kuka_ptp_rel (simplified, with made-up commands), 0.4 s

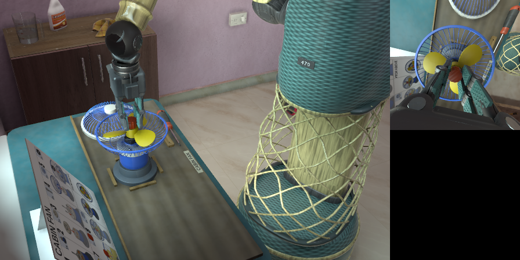R joints 143 6 9 97 -15 -49 130, 779 -196 200, -1 0 -100, -90 44 1, 25. Torso joints 556. Camera 1384 551 864, -61 -53 -59, -66 75 2

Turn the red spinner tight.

PTP_REL {A1 0.42, A2 -3.87, A3 -3.82, A4 -0.14, A5 7.23, A6 0.64, A7 13.09}
GRIP(1.4)
